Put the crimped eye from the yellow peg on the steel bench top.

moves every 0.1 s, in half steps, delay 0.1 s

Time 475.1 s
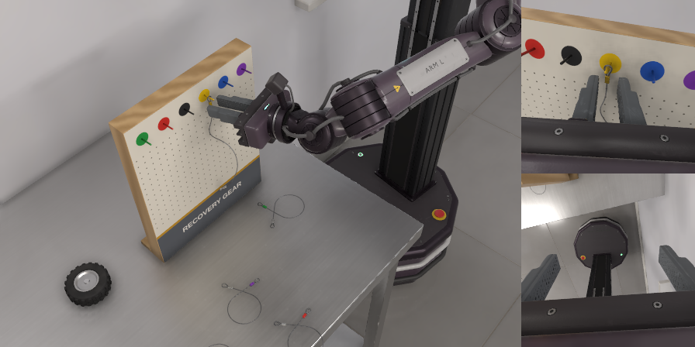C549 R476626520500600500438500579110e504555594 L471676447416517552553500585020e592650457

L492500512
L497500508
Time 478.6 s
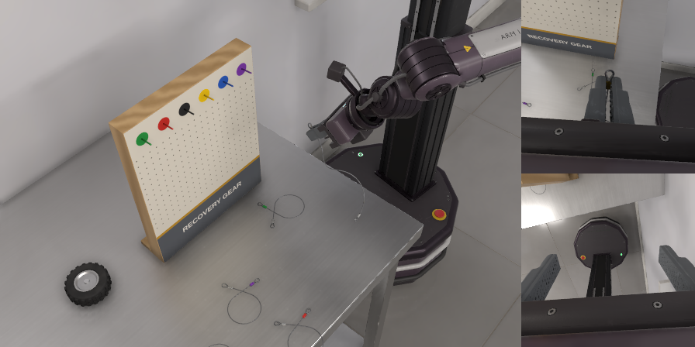C549 R477626520500600500438500579110e504555594 L518700449445575537560504580004e625641452

L543586531476504470500
L532590530475504469500
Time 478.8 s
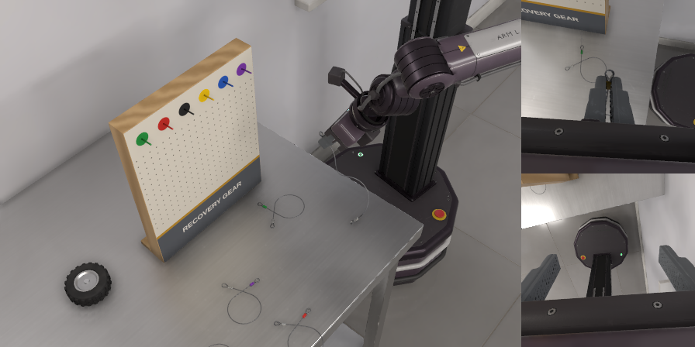C549 R477626520500600500438500579110e504555594 L524710452455584531562504578004e626641452

L519592531475504469500
L509592529476504470500
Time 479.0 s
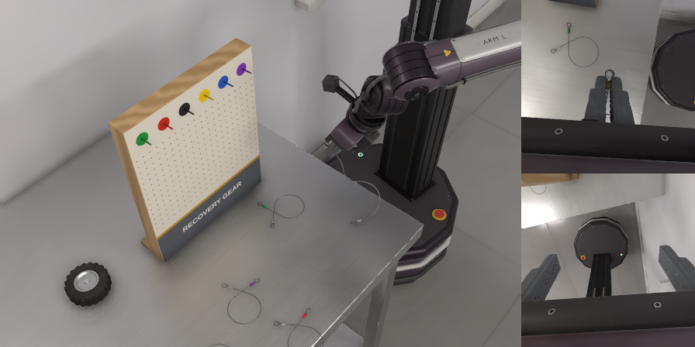C549 R477626520500600500438500579110e504555594 L527720455466591524564504577004e623644452

L501592526476506470500
L494590524476506470500
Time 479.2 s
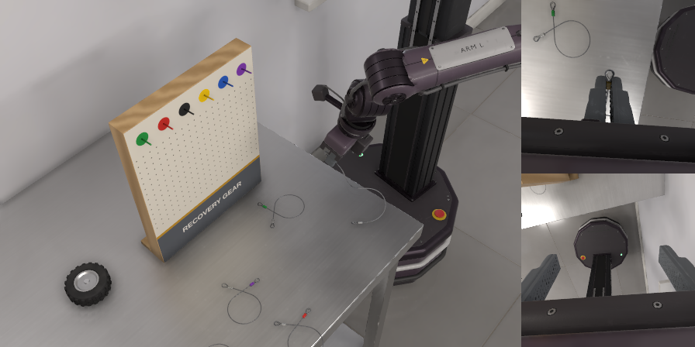C549 R477626520500600500438500579110e504555594 L528731458477596516565503576004e617647453

L490590519475504469500
L489588518475504471500
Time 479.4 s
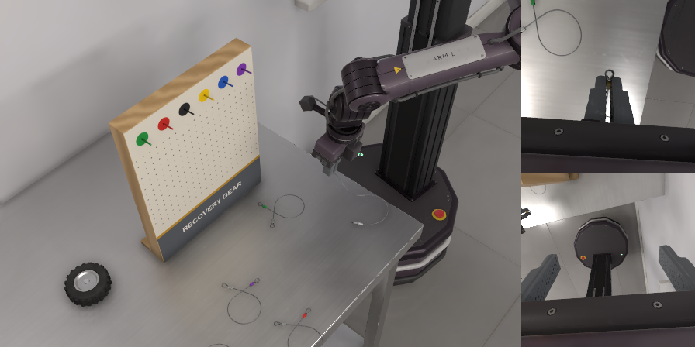C549 R477626520500600500438500579110e504555594 L527741460489599508567501574004e609651455

L492574512479504476500
L495558507484502482500
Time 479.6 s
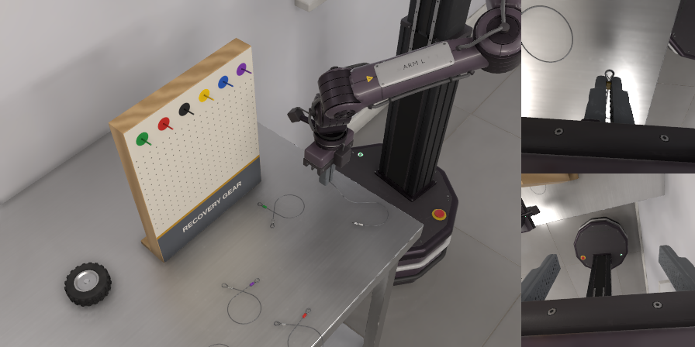C549 R476626520500600500438500579110e504555594 L526751462500600500569501572004e598655459

L500538503491500489500
L501522502
